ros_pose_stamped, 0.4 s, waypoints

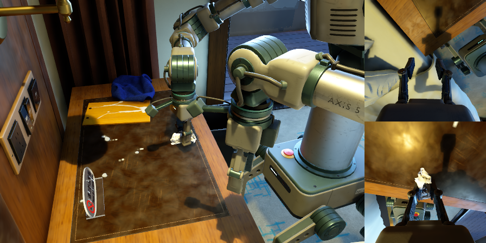R 471 -79 544, 0 0 -100, 16 -99 -1, 18. L 466 232 690, 1 -1 -100, -72 -70 0, 50. Base. Camera 690 577 1090, -25 -78 -58, -95 31 -1
right_pose: {position: {x: 0.4709, y: -0.0791, z: 0.5435}, orientation: {x: -0.997, y: -0.080, z: 0.002, w: 0.003}}
right_gripper: {position: 0.0184}
left_pose: {position: {x: 0.4656, y: 0.2322, z: 0.6904}, orientation: {x: 0.921, y: -0.389, z: 0.004, w: 0.002}}
left_gripper: {position: 0.0499}
base: {forward: 0.0000, left: 0.0000, turn_left: 0.000}

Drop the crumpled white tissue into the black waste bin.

right_pose: {position: {x: 0.4702, y: -0.0916, z: 0.5877}, orientation: {x: -0.997, y: -0.080, z: 0.002, w: 0.000}}
right_gripper: {position: 0.0062}
left_pose: {position: {x: 0.4654, y: 0.2323, z: 0.6906}, orientation: {x: 0.921, y: -0.389, z: 0.004, w: 0.001}}
base: {forward: 0.0000, left: 0.0001, turn_left: 0.000}
